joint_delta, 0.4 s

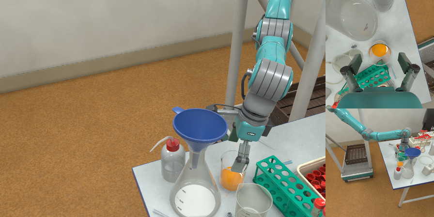R joints -52 51 57 -12 -106 73, 813 578 109, 19 -10 -98, -42 -91 1, 92. Camera 1148 1044 702, -24 -75 -62, -94 33 -4

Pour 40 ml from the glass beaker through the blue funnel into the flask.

R500487467503547511500
